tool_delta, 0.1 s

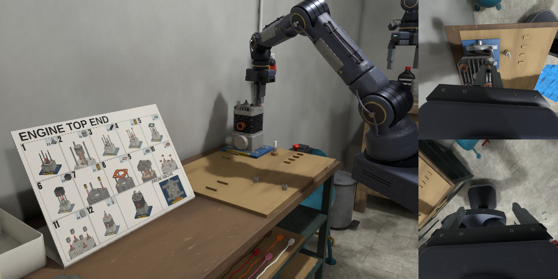R 726 88 1335, 0 100 0, 96 0 29, 110. L 200 226 1386, 0 100 -1, 72 0 -69, 13. Base. Camera 1298, 0 27 96, 100 0 0

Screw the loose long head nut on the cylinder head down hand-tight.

R500500500500500500500 L501500499500500561487 B500500500
